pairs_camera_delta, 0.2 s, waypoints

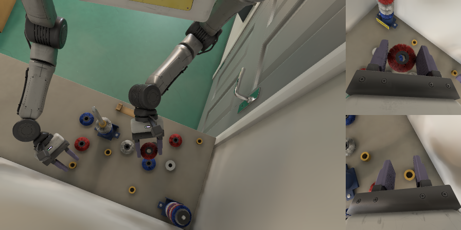R -366 169 726, 58 70 41, -61 71 -36, 38. L -75 113 645, 5 97 24, -98 9 -18, 55. Base. Camera 841, 13 -35 -93

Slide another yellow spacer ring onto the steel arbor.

R: position x=-3 y=+6 z=+1 rotation rx=+0.1 ry=-0.2 rz=+0.1 | L: position x=-30 y=-32 z=-25 rotation rx=-1.6 ry=+3.6 rz=+8.7 grip=-3 | base forward=+0 left=+0 turn_left=+0.0
